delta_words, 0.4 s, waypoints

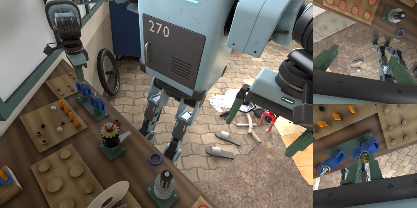R -284 472 629, -1 100 0, -58 0 82, 18. L 232 278 223, 0 100 0, -78 0 62, 110. Base. Camera 1427, 6 69 72, 100 -8 0

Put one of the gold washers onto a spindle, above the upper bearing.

R down 17 ccw 1 close 17 B500500500
